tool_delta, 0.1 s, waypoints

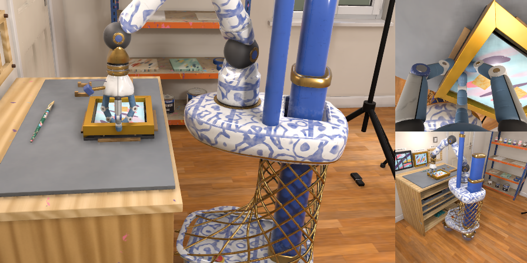R -208 536 1147, -1 100 -8, -13 7 99, 19, tips 0 -22 147, 11 10 144, -12 10 143. Base. Camera 1391, 2 43 90, 100 -3 0

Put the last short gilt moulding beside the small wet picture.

R500500501498500499485t500503499i499499499m501499499 B500500500
